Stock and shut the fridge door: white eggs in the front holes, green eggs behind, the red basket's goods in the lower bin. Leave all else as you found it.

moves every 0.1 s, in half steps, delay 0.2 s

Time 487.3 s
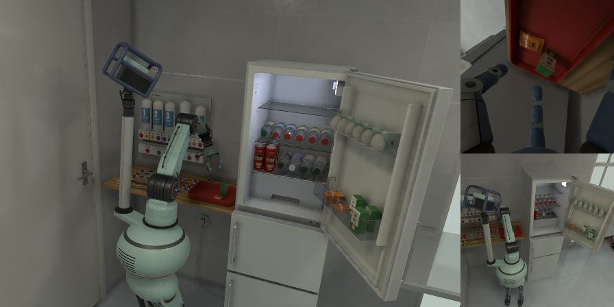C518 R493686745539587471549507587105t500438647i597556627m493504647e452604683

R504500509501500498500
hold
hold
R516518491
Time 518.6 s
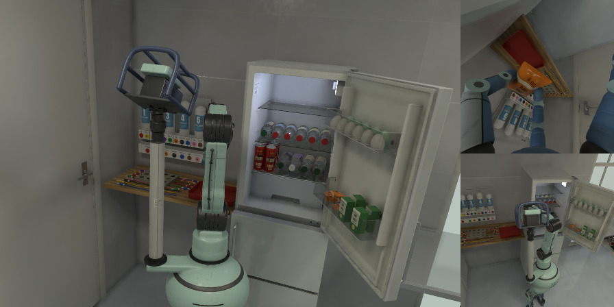C518 R486626655495587549402504483096t500455647i597556627m493507647e494571537

R498456458506494500500
R498472475
R501490491500498500500
R500498500
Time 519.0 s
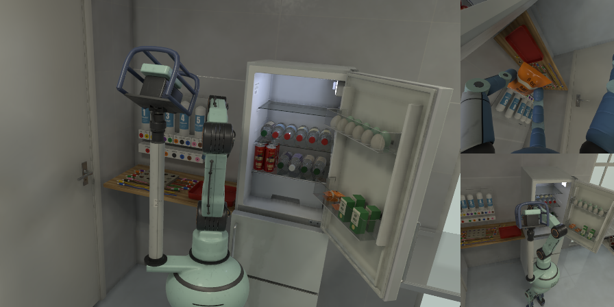C518 R486613642492583555403506478096t500455647i597556627m493507647e495575522

hold
hold
hold
B500500499
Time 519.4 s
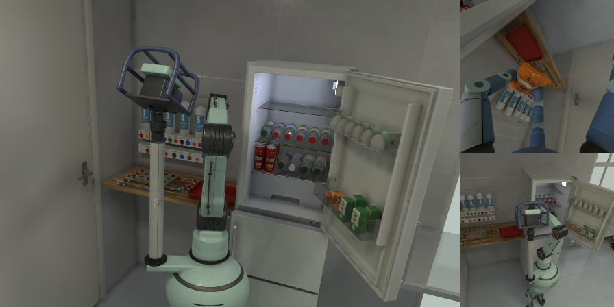C518 R486612641492583555403506477096t500455647i597556627m493507647e495576521

B500500496
B500500489
B499499482
B499499475
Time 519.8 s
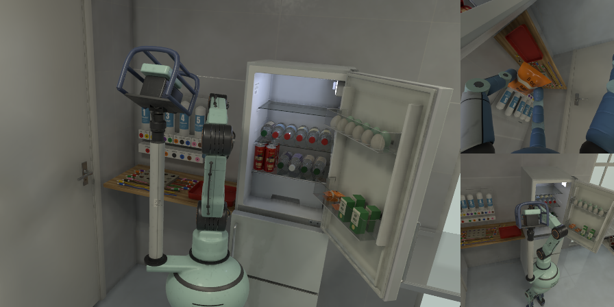C518 R486612641492583555403506477096t500455647i597556627m493507647e495576521

B499499468
B499498461
B499498455
B499498450
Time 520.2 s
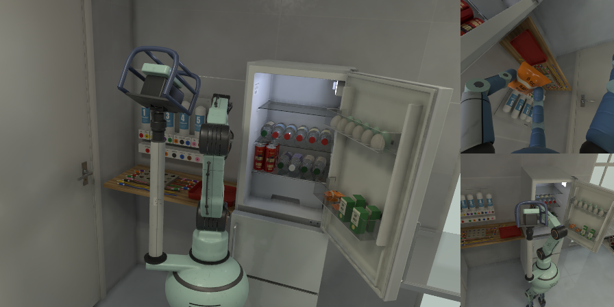C518 R493612641496583556401506484096t500455647i597556627m493507647e492576521

B499498445
B499498440
B499497434
B499497430
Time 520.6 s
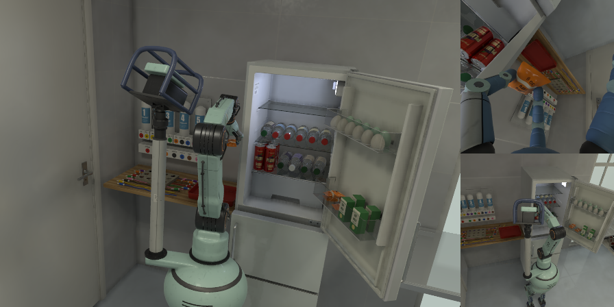C518 R508612639505583556400506501096t500455647i597556627m493507647e487576521

B498497427
B498497423
B498497420
B498497419
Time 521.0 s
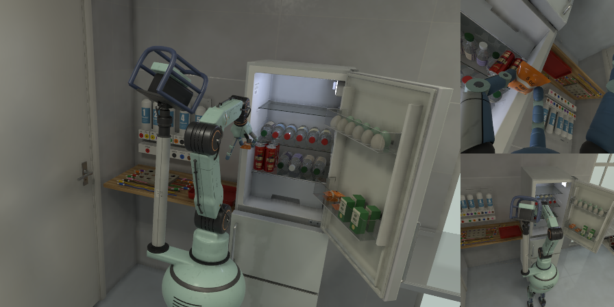C518 R525612635516583554402506520096t500455647i597556627m493507647e482576522

B498497417
B498497416
B498496416
B498496416
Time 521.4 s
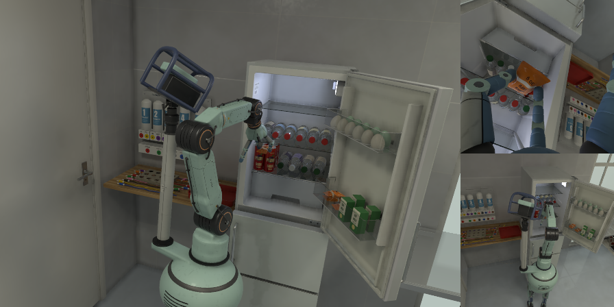C518 R544612624528583548410506543096t500455647i597556627m493507647e476576525

B498497417
B498497417
B498497419
B499497422
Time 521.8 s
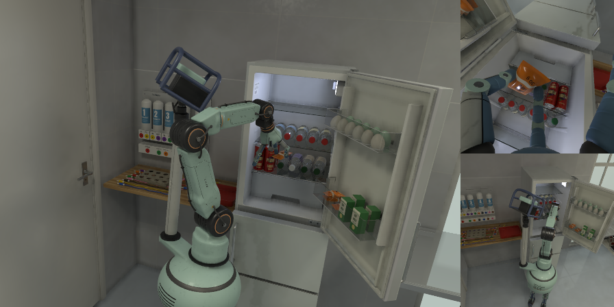C518 R561612608539583540424506564096t500455647i597556627m493507647e470576530

B499497424
B498497427
B498497432
B499497437
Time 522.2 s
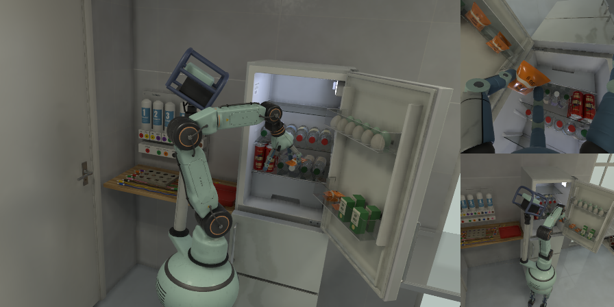C518 R573612590548583529441506581096t500455647i597556627m493507647e466576535

B499498441
B499498446
B499498452
B499498458
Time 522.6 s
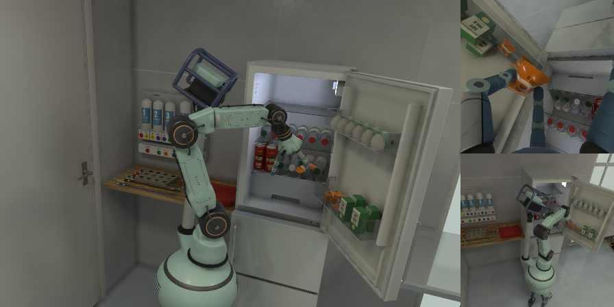C518 R580612571553583518460506591096t500455647i597556627m493507647e463576541

B499499464
B499499471
B499499478
B500499484
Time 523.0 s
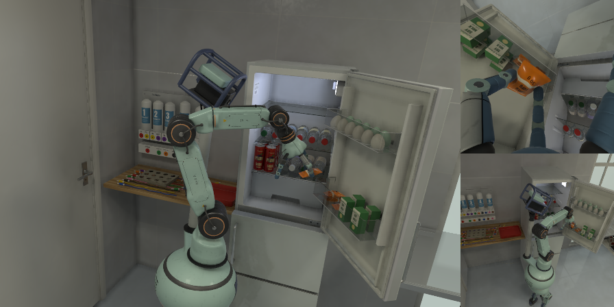C518 R581612561555583512470506595096t500455647i597556627m493507647e462576544

B500500491
hold
hold
hold
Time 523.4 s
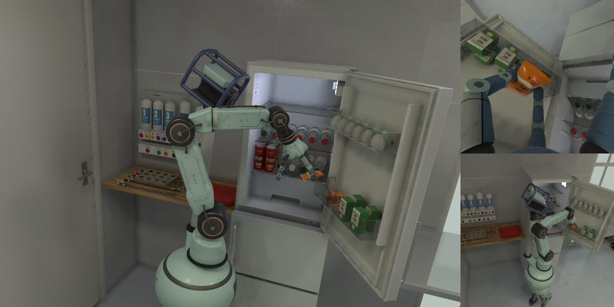C518 R582612556555583509475506597096t500455647i597556627m493507647e462576545

hold
hold
hold
hold
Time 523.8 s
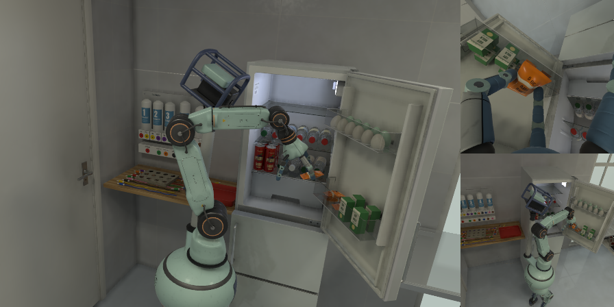C518 R582612557555583509475506597096t500455647i597556627m493507647e462576545

R526502505499500503500
R552504512500500504500
R567508518500498504500
R568508517500498504500
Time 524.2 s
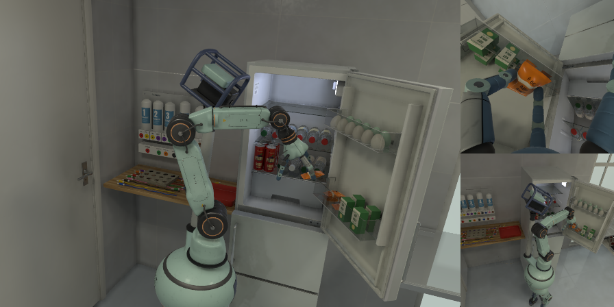C518 R583612557555583509475506597096t500455647i597556627m493507647e464575545

R566506516500498504500
R566506516500498504500
R567506518500498504500
R567506518499500503500
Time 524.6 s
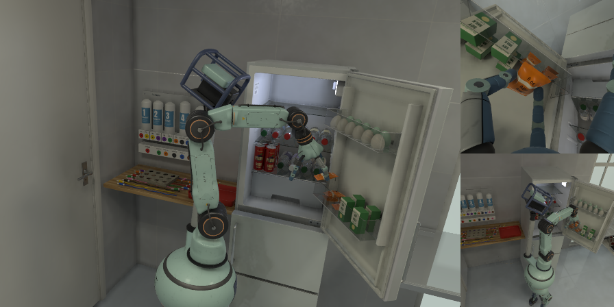C518 R598614561551586509474505596096t500455647i597556627m493507647e480571546

R568508515499500503500
R563510514498498505500
R547528512498498507500
R528548506498500507500
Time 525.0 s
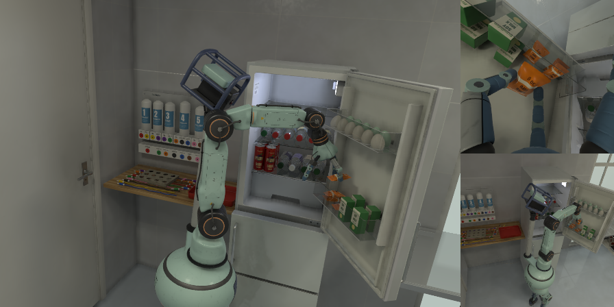C518 R612615564548587509473505596096t500455647i597556627m493507647e497570547

R511560502498500507500
R503564501498500507500
R500564500498500507500
R503558501500500506500
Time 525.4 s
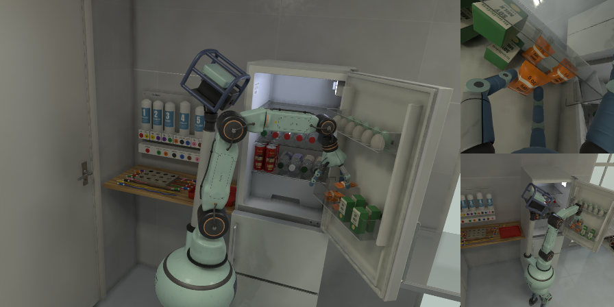C518 R619624566542590508472505596096t500455647i597556627m493507647e507570548

R504546500500500506500
R504536500498500507500
R504526500
R505520502500500504500
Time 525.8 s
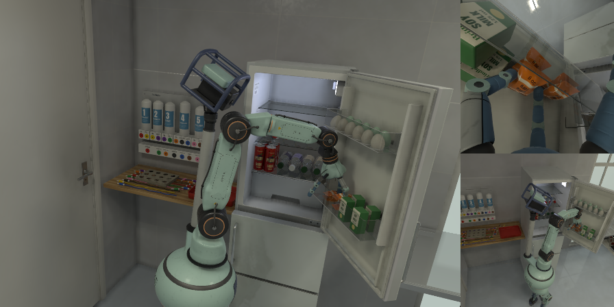C518 R620636566538592507471504596096t500455647i597556627m493507647e510571549

R504516500500500504500
R504516500
hold
R500502500
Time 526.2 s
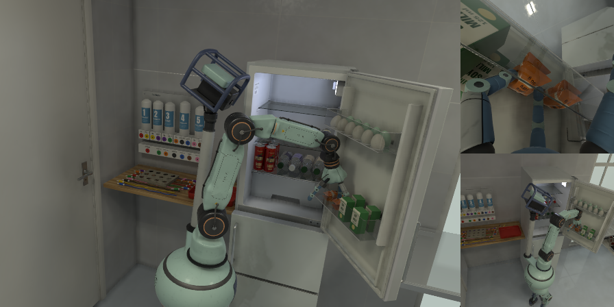C518 R620641566534594507471504596096t500455647i597556627m493507647e514572549

R500500500
hold
hold
Rt500487500m495500500
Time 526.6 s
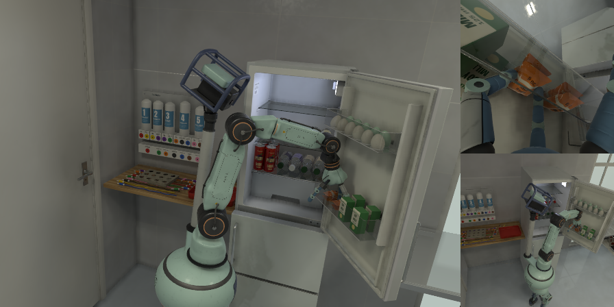C518 R621643566534594507471504596096t500455647i597556627m493507647e515572550

hold
Rt500488500
Rt500493499m498500499
Rt500492499
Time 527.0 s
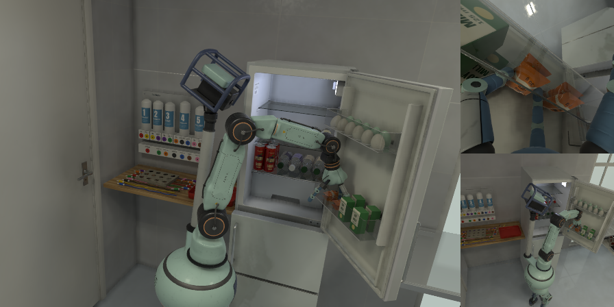C518 R621643566534594507471504596103t500445647i597556627m490506647e515572550

Rt500491499
hold
Rt500500499
Rt500504500
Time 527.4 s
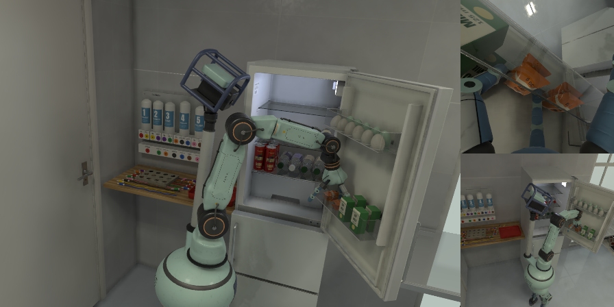C518 R621643566534594507471504596111t500436646i597556627m488507646e515572550

hold
Rt500503501
hold
hold
R496486501
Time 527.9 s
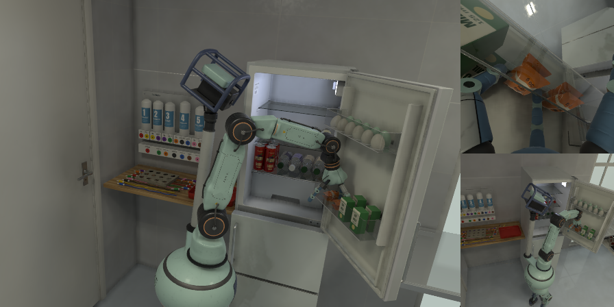C518 R621643566534594507471504596109t500438647i597556627m488507646e515572550

R492468501500500496500
R489448500501500491500
R489436500503500490500
R494428500503500490500
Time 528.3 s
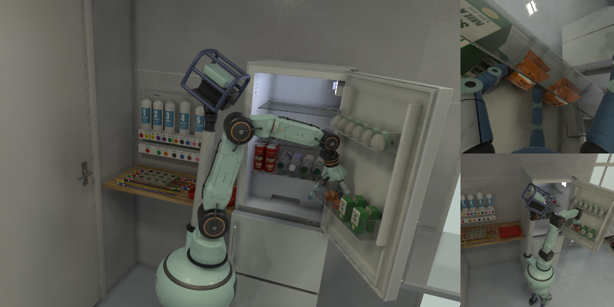C518 R620638567536593507471504596109t500438647i597556627m488506646e513571549

R493430498501500491500
R470446494501500491500
R442466488503500490500
R421484483502500489500
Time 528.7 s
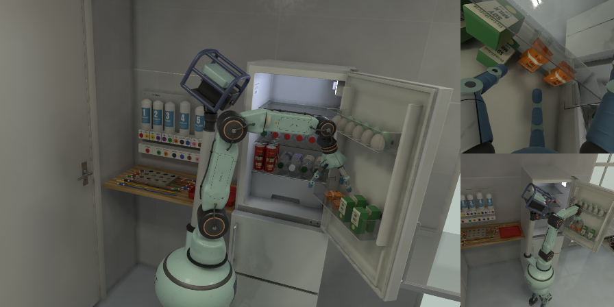C518 R618623566543590508472505596109t500438647i597556627m488506646e506570548

R416496483502500489500
R429502486501500491500
R449502489500500496500
R474502495
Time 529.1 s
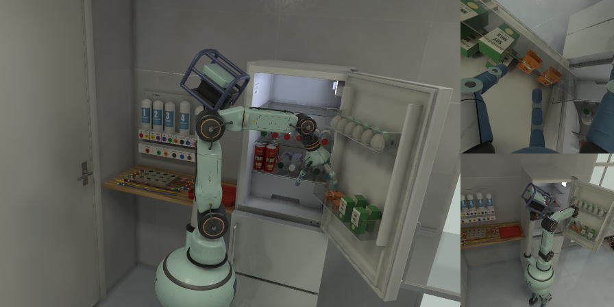C518 R602620563550586510472505596109t500438647i597556627m488506646e487570546

R493502498500500500500
R500500500
hold
R501500497501502502500t500504500i475486518m487508501
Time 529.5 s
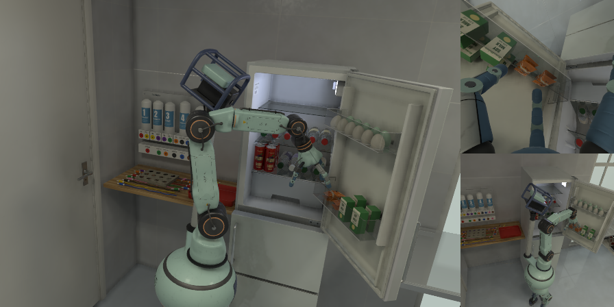C518 R597621562552585510472506596109t500438647i597556627m488506646e478571545

R503502486504508505500t500510500i463479520m484509500
R506506472507516508500t500510500
R510508458509524512500t500507500i480488506
R512510448510530515500t500504500i487492501
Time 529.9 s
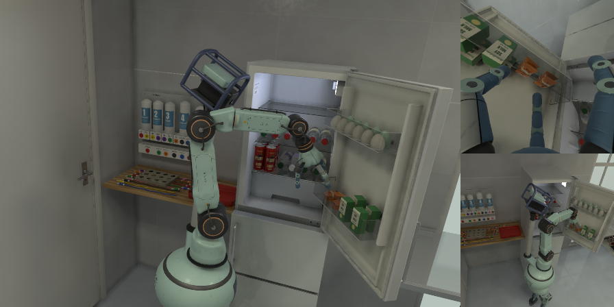C518 R597621560550586509476503597093t500445647i571541644m477513647e479571545

R514510446513532517500t500504500i489494500m499501500
R511512444513532517500t500506500i490494500
R508512443513530517500t500511500i490494500
R508512441513530517500t500512500i490494500
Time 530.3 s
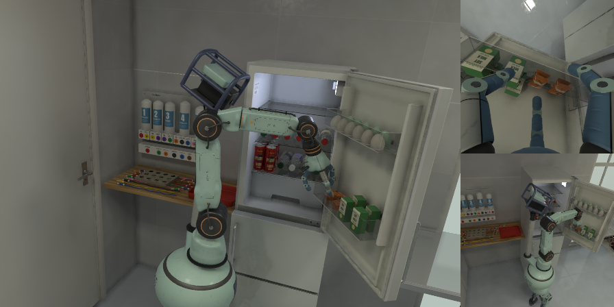C518 R600623549542591507498493600079t500451647i553531647m472516646e486570548

R508514441515532516500t500512500i490494500
R506516442515532516500t500506500i490494500
R503516439515532516500t500505500i490494500
R501516440515530516500i490494500
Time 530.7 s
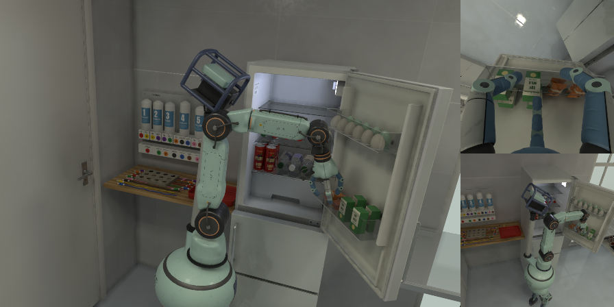C518 R601626536532594509522483596060t500465647i542524647m472516646e495570549

R501516440515530516500t500501500
R500518438516530515500t500508498i492496498m509495497
R497520437516530515500t500500499i496498500m500500501
R496522438516530515500t500499500i497498500m499501501
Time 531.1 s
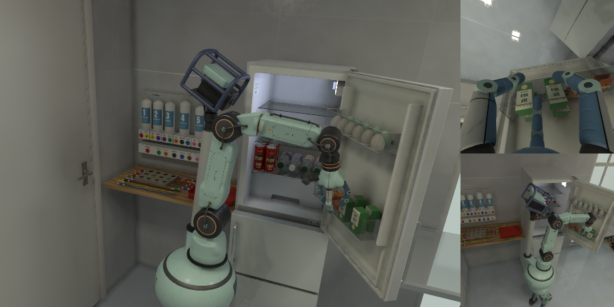C518 R601629523523596514546477586050t500468647i531518647m473516646e505570547

R494524438516530515500
R491526437519530516500
R488526436519530516500
R486526435518528514500
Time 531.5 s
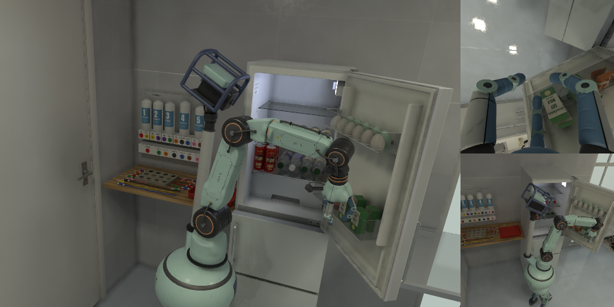C518 R600634510516596522566473570046t500469646i528516646m473515647e514572541

R483528434520528514500
R481530434521528516500
R480534435521528516500
R477536434520528514500
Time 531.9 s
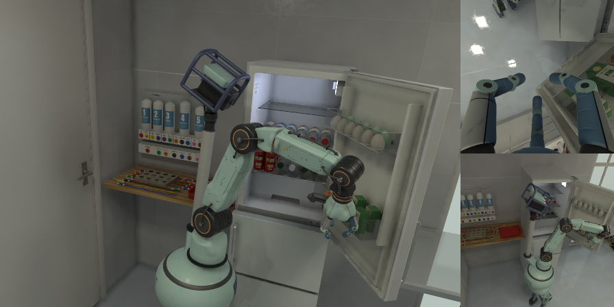C518 R597640496511593534582472549046t500469647i527516646m473516647e522575531

R473534435522528513500
R470536437522526513500
R468538437522526513500
R463538437524526512500
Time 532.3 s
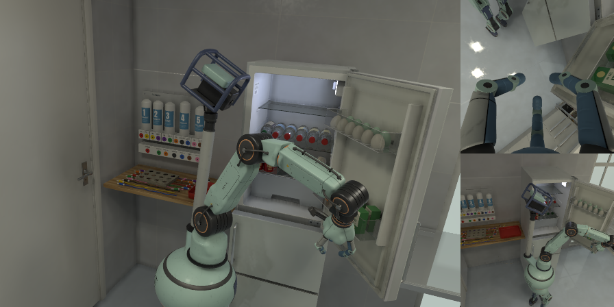C518 R591647482510588547593475526046t500469647i527516646m473516647e528580519

R461540438526526512500
R457542437526526512500
R454542441525526510500
R450542442525526510500
